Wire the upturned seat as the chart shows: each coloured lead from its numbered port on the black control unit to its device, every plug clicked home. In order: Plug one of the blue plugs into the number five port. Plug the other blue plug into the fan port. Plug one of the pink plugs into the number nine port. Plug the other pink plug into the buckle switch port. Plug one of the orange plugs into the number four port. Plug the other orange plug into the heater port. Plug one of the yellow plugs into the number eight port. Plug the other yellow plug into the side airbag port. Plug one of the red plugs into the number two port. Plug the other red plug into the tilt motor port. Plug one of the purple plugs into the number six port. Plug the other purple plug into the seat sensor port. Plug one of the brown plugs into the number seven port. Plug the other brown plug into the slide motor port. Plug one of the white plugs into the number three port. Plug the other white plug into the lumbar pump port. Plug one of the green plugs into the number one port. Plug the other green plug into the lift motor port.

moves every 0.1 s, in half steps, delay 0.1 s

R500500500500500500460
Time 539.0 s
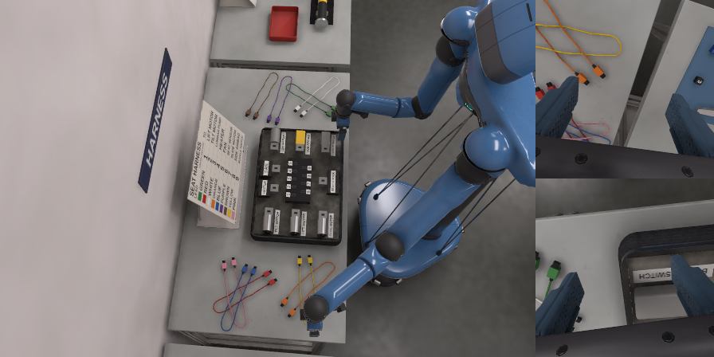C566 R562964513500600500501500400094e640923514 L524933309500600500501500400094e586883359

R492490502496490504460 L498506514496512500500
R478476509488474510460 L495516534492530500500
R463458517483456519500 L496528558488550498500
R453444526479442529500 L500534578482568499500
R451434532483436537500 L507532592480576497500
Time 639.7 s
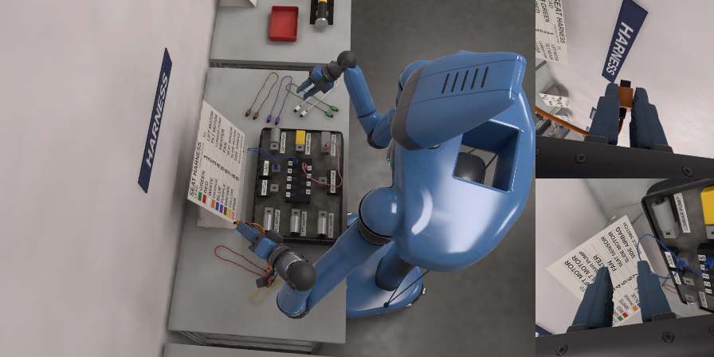C566 R518908522428568486568565467028e594918478 L472818356431529566454412490017e509881314

hold
hold
hold
hold
hold
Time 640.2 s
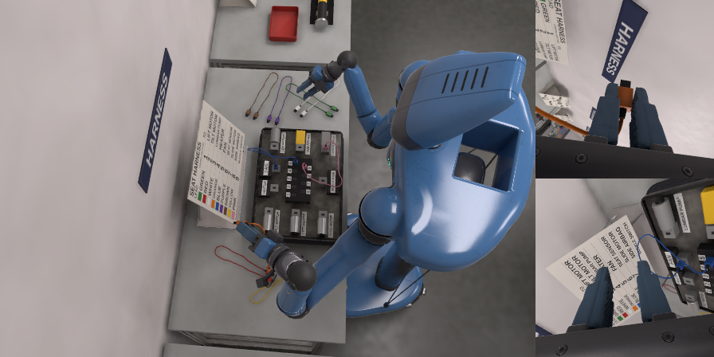C566 R518908522428568486568565467028e594918478 L472818356431529566454412490017e509881314

hold
hold
hold
hold
hold
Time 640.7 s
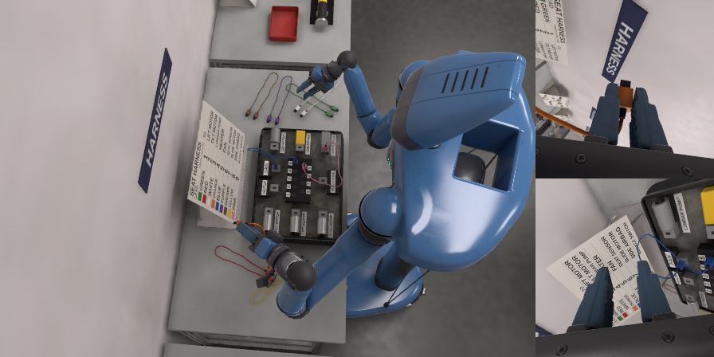C566 R518908522428568486568565467028e594918478 L472818356431529566454412490017e509881314

hold
hold
hold
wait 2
L504524505506506493500
L509546511509510485500
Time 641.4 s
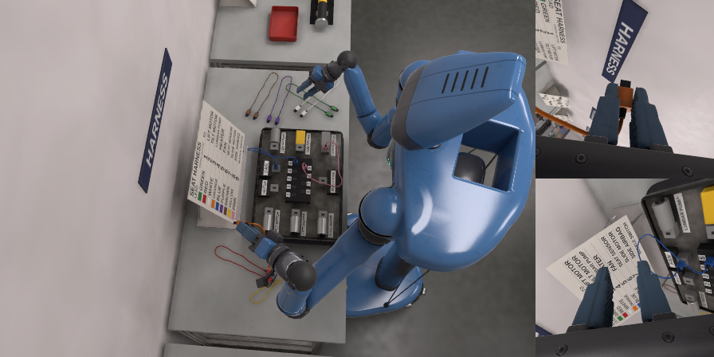C566 R518908522428568486568565467028e594918478 L472818356432529567453412490017e510883315

L512554513510510483500
L513552512511510485500
L514550514511510485500
L517550515511510485500
L519550516513510484500
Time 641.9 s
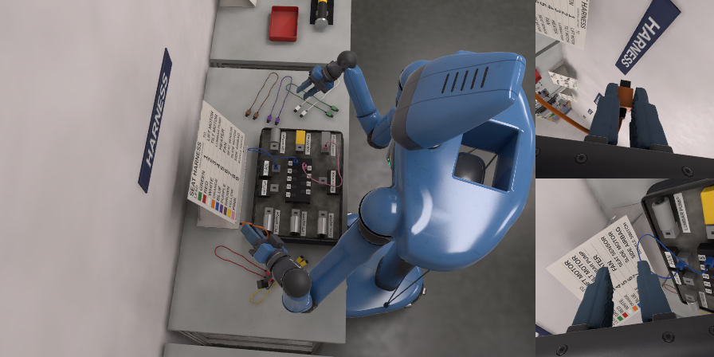C566 R518908522428568486569565467028e594918478 L475833360443531576439422486017e519895323

L522546517513512484500
L522544517511512485500
L522542517511510485500
L525540518514510486500
L527540519514510486500
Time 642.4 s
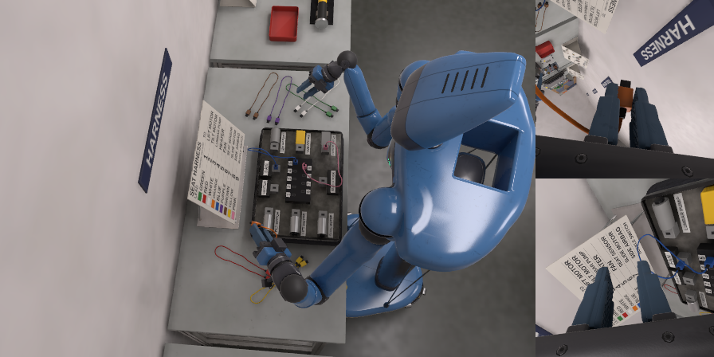C566 R518908522428568486569565467028e594918478 L481846365456528585427433484017e529906331

L527538519514510486500
L527540519513508484500
L516560513515500474500
L504584509518490465500
L504608520516486455500
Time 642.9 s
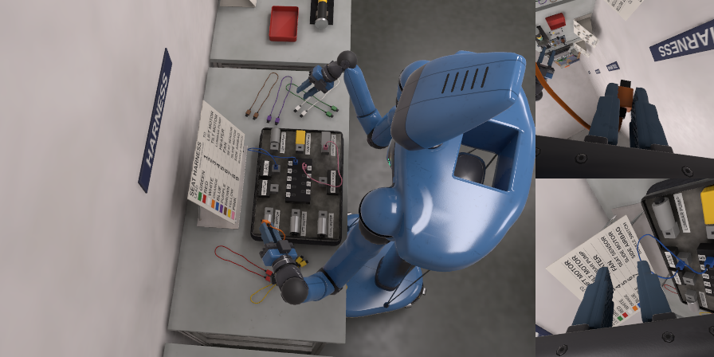C566 R518908522428568486569565467028e594918478 L487860369464522590415451478017e546915343

L512622540511486448500
L521616569501492450500
L528602595492500458500
L530588611484508466500
L530576617480514471500
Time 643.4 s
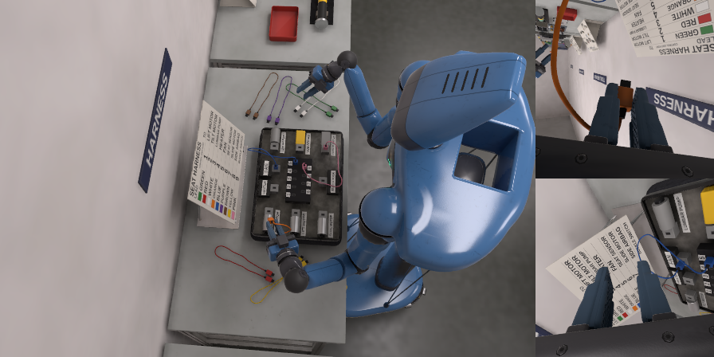C566 R518908522428568486568565467028e594918478 L492891387470535589405492471017e569920360

L533572618477516479500
L533570618473514487500
L530568617470512495500
L530568617470514499500
L531568619471516503500
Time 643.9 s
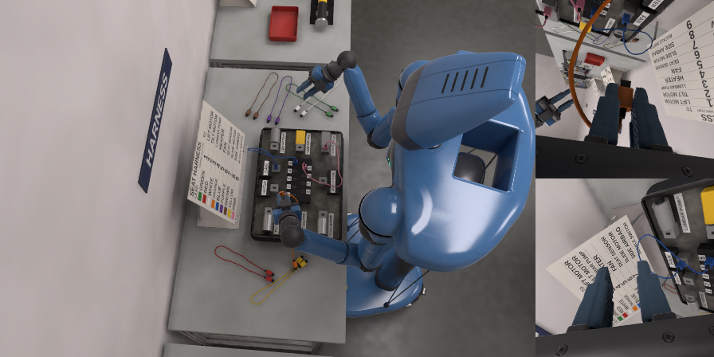C566 R518908522428568486569565467028e594918478 L501912420488560579401501484017e573920359

L531568619474518504500
L528570618474518506500
L527572614474518506500
L526582602475516502500
L524588585476514499500
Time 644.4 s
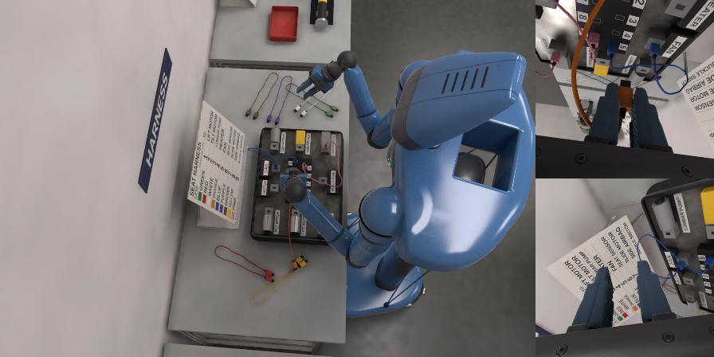C566 R518908522428568486569565467028e594918478 L509933452497579562400495502017e562919366

L514576557479508496500
L506556532484504493500
L500530515
hold
L500498500500500500500
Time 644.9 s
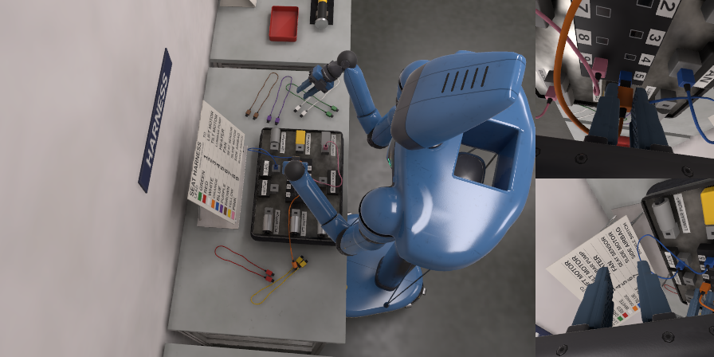C566 R518908522428568486568565467028e594918478 L512949463504587549400500508017e558918373

L500496500
hold
hold
hold
L499500503
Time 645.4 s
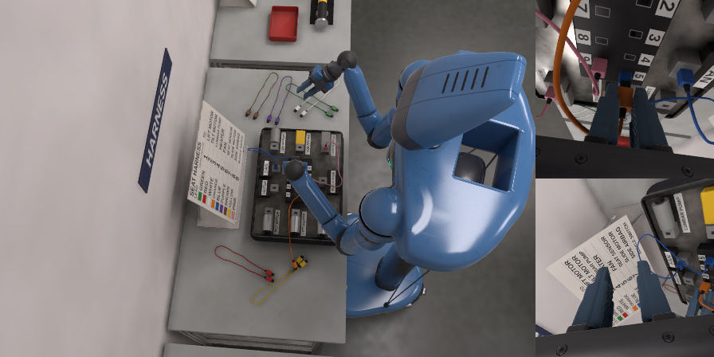C566 R518908522428568486568565467028e594918478 L512949463504587549400500508017e558918373

hold
hold
hold
L499518498500502500500
L498536496500504500500
